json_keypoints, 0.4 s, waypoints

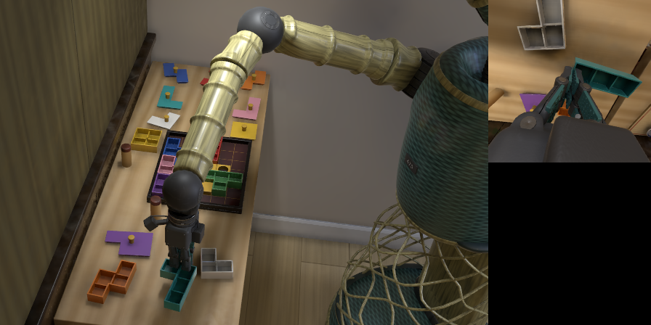R 841 103 74, 1 0 -100, 54 84 0, 2. Camera 1086 1117 1291, -27 -71 -65, -95 29 7
{"arm": {"points": [839.9, 103.7, 194.0, 834.5, 93.9, 74.0, 846.6, 112.8, 74.0]}}

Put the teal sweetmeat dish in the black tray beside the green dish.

{"arm": {"points": [769.2, 26.4, 206.0, 760.5, 20.3, 86.1, 777.6, 30.5, 86.0]}}
